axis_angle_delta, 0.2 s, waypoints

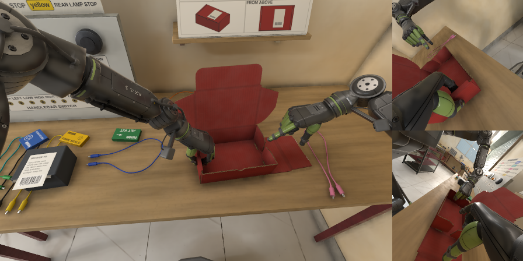R 424 -325 113, -1 27 -96, 3 96 27, 72, tips 15 -12 123, 15 106 124, 6 44 75, -10 40 66, -22 39 59. L 422 -56 41, 0 5 -100, 7 100 5, 3, tips 17 -36 123, 21 -54 124, 8 -53 122, -10 -43 55, -22 -41 51. Base. Camera 97 -10 547, 67 -7 -74, -11 -99 0

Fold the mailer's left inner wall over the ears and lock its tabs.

right position: 0.1 -0.1 -0.1; rotation: 0.15 0.98 -0.09 0.1; gripper: 7.2; thumb: 0.0 0.0 0.0; index: 0.0 0.0 0.0; middle: 0.0 0.0 0.0; ring: 0.0 0.0 0.0; little: 0.1 0.0 0.0
left position: -0.2 0.1 -1.5; rotation: 0.99 0.15 0.00 3.7; gripper: 0.0; thumb: 0.4 -3.8 -2.1; index: -0.1 1.7 -0.8; middle: -0.3 1.3 -0.7; ring: 0.0 0.1 0.2; little: 0.1 0.0 0.0
base: 0.0 0.0 0.0
